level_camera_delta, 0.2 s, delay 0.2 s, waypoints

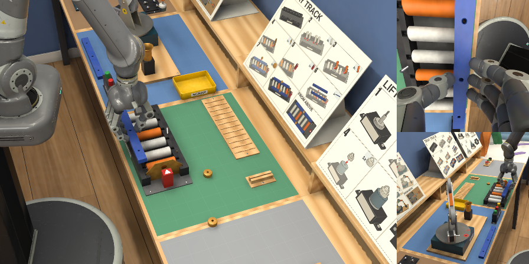R -191 1143 1239, -4 100 -1, -93 -4 -35, 20, tips 0 -25 175, 30 18 178, 0 18 178, -30 18 178. Base. Camera 1238, 1 68 73, 100 -1 0

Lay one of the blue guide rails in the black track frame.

R500515500500500500486t500522491i500489496m500489496r500488496
